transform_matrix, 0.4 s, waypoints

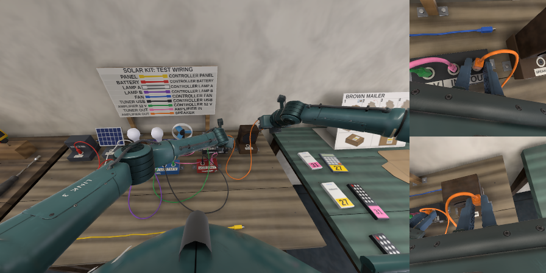R 611 -302 173, 64 1 -77, 1 -100 0, 13. L 628 -122 56, 61 -22 -76, -34 -94 0, 22. Base. Camera 113 -4 567, 75 -3 -66, -5 -100 0
right matrix: 0.768 0.013 0.640 0.611 0.008 -1.000 0.011 -0.302 0.640 -0.003 -0.768 0.173; gripper: 0.013
left matrix: 0.715 -0.342 0.609 0.628 -0.261 -0.940 -0.221 -0.122 0.648 0.000 -0.761 0.056; gripper: 0.022
base: 0.000 0.000 0.000

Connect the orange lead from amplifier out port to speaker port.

right matrix: 0.769 0.014 0.640 0.612 0.010 -1.000 0.010 -0.270 0.640 -0.002 -0.769 0.165; gripper: 0.000
left matrix: 0.716 -0.342 0.609 0.615 -0.261 -0.940 -0.221 -0.117 0.648 -0.001 -0.762 0.081
